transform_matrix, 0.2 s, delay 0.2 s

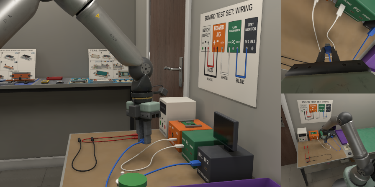R 194 -510 78, -7 -4 -100, -86 -51 8, 20. Camera -654 -332 365, 97 -19 -16, -19 -98 0
matrix: 0.508 -0.858 -0.075 0.194 -0.861 -0.507 -0.035 -0.510 -0.008 0.082 -0.997 0.078; gripper: 0.020

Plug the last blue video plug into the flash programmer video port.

matrix: 0.043 -0.989 -0.143 0.147 -0.999 -0.044 -0.001 -0.580 -0.005 0.143 -0.990 0.068; gripper: 0.000
